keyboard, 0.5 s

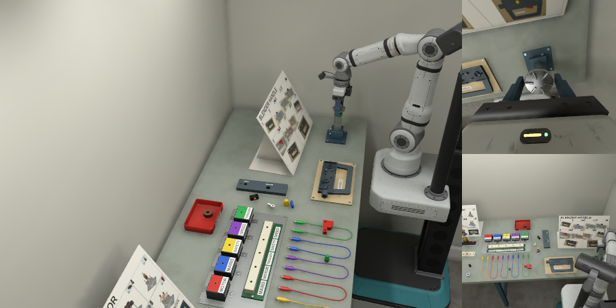R 413 1116 1823, 0 100 0, 38 0 92, 64. Base. Camera 1269, -3 59 81, 100 5 0

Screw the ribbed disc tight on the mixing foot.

> r12 z8
